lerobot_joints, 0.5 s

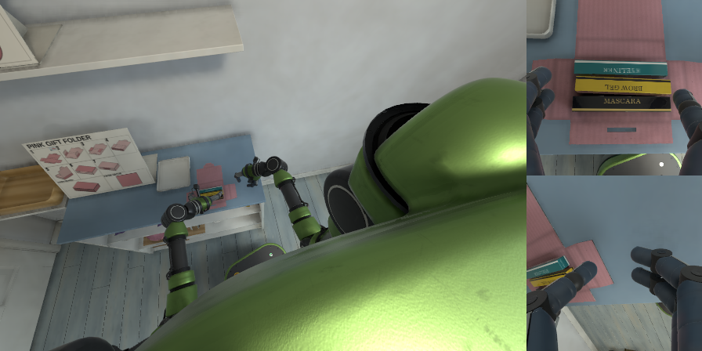R joints 9 -11 102 58 -65 106, 476 -153 61, 23 29 -93, -57 -73 -37, 33, tips 0 -26 145, 12 24 147, -12 24 147. L joints -12 -8 98 50 -68 54, 508 38 59, 59 -23 -77, -38 -93 -2, 120, tips 0 69 146, 12 -68 147, -12 -68 147. Torso joints 706. Base. Camera 87 -33 893, 40 -23 -89, -51 -86 0
{"right_j1.pos": 9.3, "right_j2.pos": -11.2, "right_j3.pos": 102.3, "right_j4.pos": 58.3, "right_j5.pos": -65.5, "right_j6.pos": 105.5, "right_grip.pos": 26, "right_thumb_x.pos": 0.0, "right_thumb_y.pos": -25.8, "right_thumb_z.pos": 145.2, "right_index_x.pos": 11.5, "right_index_y.pos": 24.4, "right_index_z.pos": 146.8, "right_middle_x.pos": -11.5, "right_middle_y.pos": 24.4, "right_middle_z.pos": 146.8, "left_j1.pos": -11.7, "left_j2.pos": -8.0, "left_j3.pos": 97.8, "left_j4.pos": 49.8, "left_j5.pos": -68.4, "left_j6.pos": 54.1, "left_grip.pos": 95, "left_thumb_x.pos": 0.0, "left_thumb_y.pos": 69.2, "left_thumb_z.pos": 145.8, "left_index_x.pos": 11.5, "left_index_y.pos": -67.8, "left_index_z.pos": 146.7, "left_middle_x.pos": -11.5, "left_middle_y.pos": -67.9, "left_middle_z.pos": 146.7, "t1.pos": 706.5, "forward.pos": 0.0, "left.pos": 0.0, "turn_left.pos": 0.0}

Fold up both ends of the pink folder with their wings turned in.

{"right_j1.pos": 9.3, "right_j2.pos": -11.2, "right_j3.pos": 102.3, "right_j4.pos": 58.3, "right_j5.pos": -65.5, "right_j6.pos": 105.5, "right_grip.pos": 26, "right_thumb_x.pos": 0.0, "right_thumb_y.pos": -25.5, "right_thumb_z.pos": 145.4, "right_index_x.pos": 11.5, "right_index_y.pos": 24.3, "right_index_z.pos": 146.9, "right_middle_x.pos": -11.5, "right_middle_y.pos": 24.3, "right_middle_z.pos": 146.9, "left_j1.pos": -6.8, "left_j2.pos": -2.6, "left_j3.pos": 97.0, "left_j4.pos": 50.1, "left_j5.pos": -81.2, "left_j6.pos": 61.2, "left_grip.pos": 82, "left_thumb_x.pos": 0.0, "left_thumb_y.pos": 61.0, "left_thumb_z.pos": 145.9, "left_index_x.pos": 11.5, "left_index_y.pos": -59.0, "left_index_z.pos": 146.9, "left_middle_x.pos": -11.5, "left_middle_y.pos": -59.6, "left_middle_z.pos": 146.8, "t1.pos": 706.5, "forward.pos": 0.1, "left.pos": -0.1, "turn_left.pos": 0.0}
